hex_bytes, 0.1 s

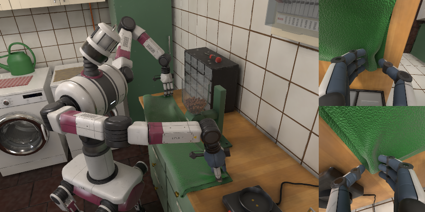R 201 722 702, 23 97 7, 12 -11 99, 31, tips 0 -25 145, 23 24 147, 0 24 146, -23 24 147. L 11 725 1478, 1 100 -3, -28 3 96, 31, tips 0 25 145, 23 -24 147, 0 -23 147, -23 -24 147. Camera 1640, -3 49 87, 100 6 0

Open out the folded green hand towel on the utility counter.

7FF7F37FB80B80C7FEA9A8007EB8008008138008008168008008168008058137FB800800800AA88008138018007F28018007ED8008007F1801
